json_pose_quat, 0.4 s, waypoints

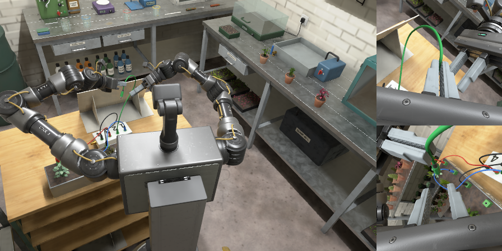R 518 93 366, -26 86 -43, 73 -12 -68, 28. L 550 134 404, 49 -70 -52, -71 -67 23, 4. Base. Camera -623 134 1257, 69 -20 -69, -21 -97 7
{"right": {"position": [0.518, 0.093, 0.366], "rotation": [0.521, -0.738, -0.413, -0.113], "gripper": 0.028}, "left": {"position": [0.550, 0.134, 0.404], "rotation": [0.284, 0.820, -0.295, 0.400], "gripper": 0.004}, "base": [0.000, 0.000, 0.000]}

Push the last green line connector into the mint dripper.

{"right": {"position": [0.527, 0.136, 0.364], "rotation": [0.536, -0.720, -0.425, -0.118]}, "left": {"position": [0.551, 0.135, 0.403], "gripper": 0.000}}
